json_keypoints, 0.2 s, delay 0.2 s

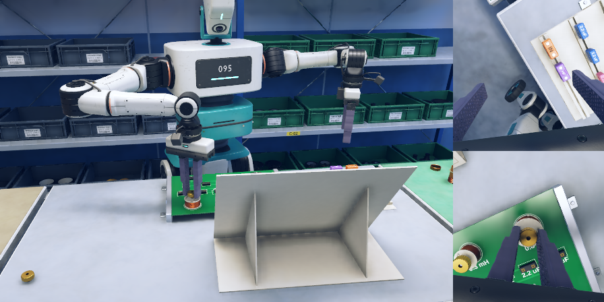R 405 -212 889, 0 0 -100, -74 -67 0, 25. L 330 390 958, 0 0 -100, 80 -60 0, 128. Base. Camera 1311 -487 1423, -85 36 -40, 39 92 0
{"right": {"points": [404.1, -211.8, 1009.1, 421.4, -196.8, 889.1, 387.8, -227.2, 889.0]}, "left": {"points": [330.6, 389.1, 1077.9, 389.3, 344.9, 957.6, 271.3, 434.3, 958.3]}, "base": [0.0, 0.0, 0.000]}

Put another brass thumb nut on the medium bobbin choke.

{"right": {"points": [402.9, -211.3, 1007.5, 413.7, -212.1, 887.5, 393.3, -210.1, 887.5]}, "left": {"points": [330.3, 389.0, 1077.5, 388.9, 344.9, 957.1, 270.9, 434.2, 957.9]}, "base": [0.0, 0.1, 0.000]}
